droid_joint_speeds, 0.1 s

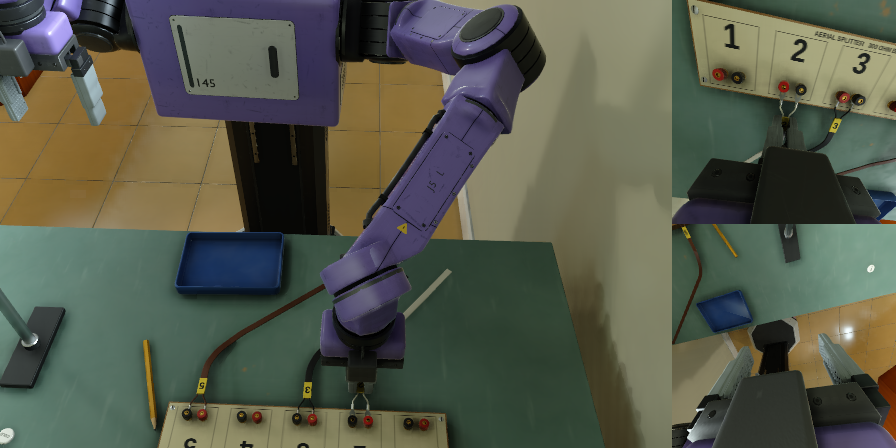R joints 151 44 64 108 -4 -120 98, 391 -165 270, 0 0 -100, 0 -100 0, 94. L joints 119 32 46 77 -34 -85 57, 597 243 28, 0 0 -100, 5 -100 0, 9. Torso joints 606. Base. Camera 962 253 722, -67 -7 -74, -10 99 -1

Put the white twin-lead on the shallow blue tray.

[0.00, 0.00, 0.00, 0.00, 0.00, 0.00, 0.00, 0.00, 0.20, 0.04, -0.07, 0.14, 0.08, -0.05, 0.26, 1.00, 0.000, 0.000, 0.000, 0.00]
